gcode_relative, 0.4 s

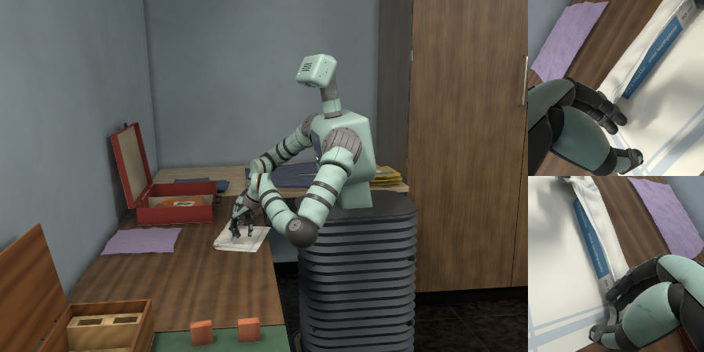R 385 -83 43, -12 -4 -99, 93 34 -12, 28, tips 13 19 105, 18 60 105, 3 59 105. L 396 102 46, -11 4 -99, -93 34 12, 28, tips 13 -19 105, 18 -59 105, 4 -60 105. Base. Camera 394 1691 625, -5 -97 -23, -100 6 -3

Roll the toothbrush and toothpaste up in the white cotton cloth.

T1 G91 G1 X-13.5 Y2.9 Z12.1 A0.5 B-2.3 C-1.0 S27.8
T1 M100 (index) -0.3 -1.4 -0.6
T2 G91 G1 X-9.2 Y4.0 Z11.7 A-0.7 B-1.8 C-1.3 S28.0
